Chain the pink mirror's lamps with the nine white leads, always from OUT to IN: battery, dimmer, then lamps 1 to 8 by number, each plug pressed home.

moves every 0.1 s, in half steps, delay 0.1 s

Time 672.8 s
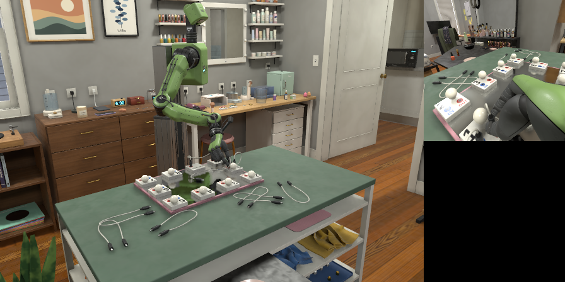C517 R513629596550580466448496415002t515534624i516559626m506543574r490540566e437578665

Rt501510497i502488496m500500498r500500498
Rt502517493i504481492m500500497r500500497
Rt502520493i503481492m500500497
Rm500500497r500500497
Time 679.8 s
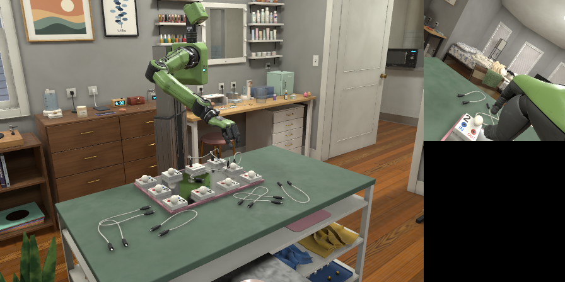C517 R519605585531592475565460436012t515528625i515566625m506543574r490540566e434535647

R502480490487466513500
R499480493486466511500
R495480494486464511500
R489484496488464510500
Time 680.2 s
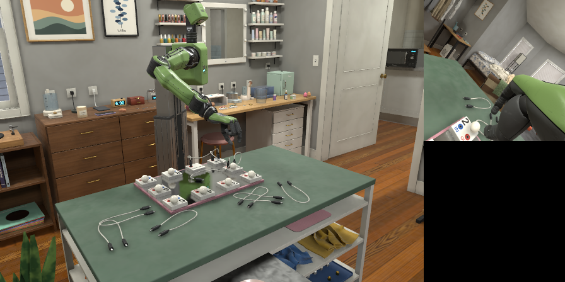C517 R520601583528592474583463458012t515528625i515566625m506543574r490540566e437530646

R485488497488464510500
R480490501489464509500
R476492502489462509500
R470494504489462509500
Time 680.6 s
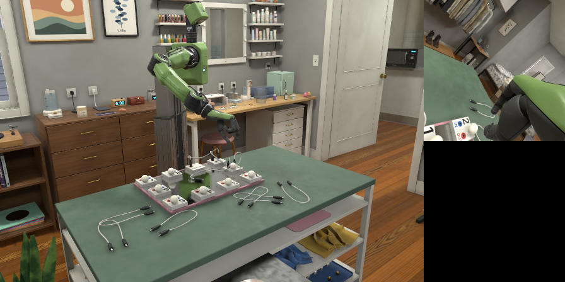C517 R517598582529592473593466484012t515528625i515566625m506543574r490540566e438528645

R467496507489462509500
R465496508489464506500
R462496508488464505500
R455498509488464505500
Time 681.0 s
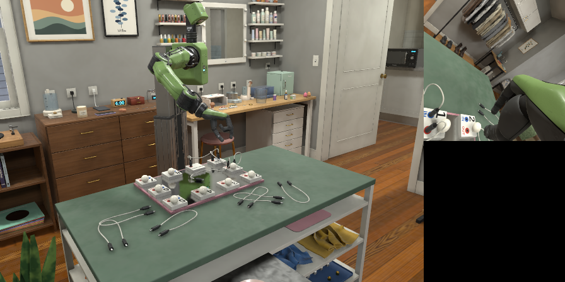C517 R510597584531591473595471512012t515528625i515566625m506543574r490540566e438527645

R451496510487462503500
R449496511488462502500
R446496513487462500500
R445496515486464499500
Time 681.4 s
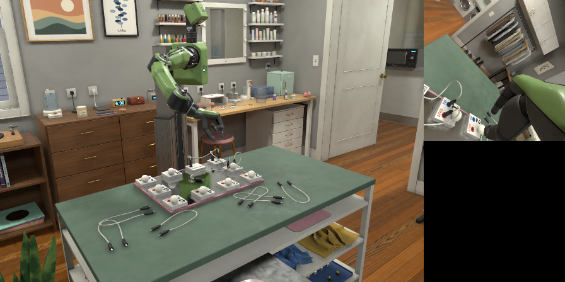C517 R501596585536589474589475539012t515528625i515566625m506543574r490540566e438528645

R443496513486464496500
R441496513485464494500
R437496515484466493500
R437496515482466491500
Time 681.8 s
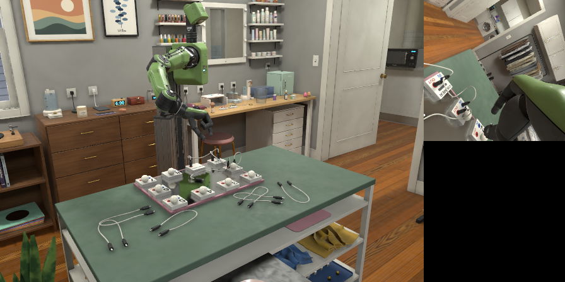C517 R489595588545586475575479563012t515528625i515566625m506543574r490540566e437530646

R437498515481468490500
R436498514478468489500
R436498514478470489500
R436498514477472488500
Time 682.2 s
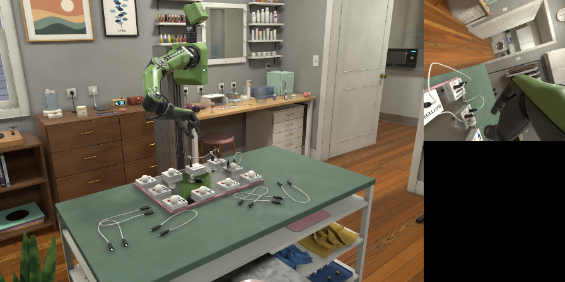C517 R477595591557578475557485581012t515528625i515566625m506543574r490540566e434533647

R435500515476474484500
R436502514473476483500
R439502514472478485500
R448502512473480486500
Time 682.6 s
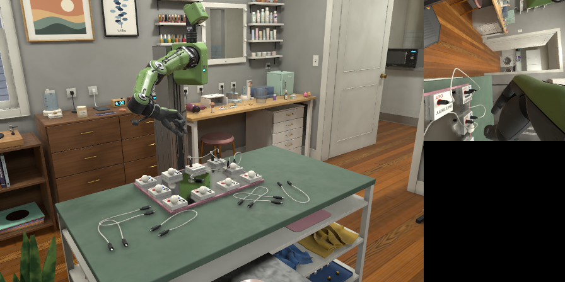C517 R464594594570567474539495592012t515528625i515566625m506543574r490540566e431537648

R460500508477486488500
R477500504486492493500
hold
hold
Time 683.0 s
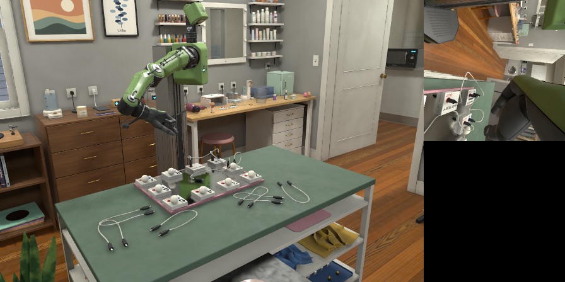C517 R456594595578556472529507595012t515528625i515566625m506543574r490540566e428539650

hold
R501504502e502506499
R500516500e500518500
R500532500e500534500
R500542500e500542500
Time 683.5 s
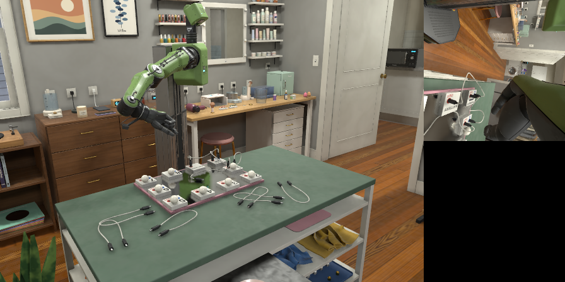C517 R456595596578556472529507595012t515528625i515566625m506543574r490540566e428541650

R500538500e500540500
R500524500e500526500
hold
hold
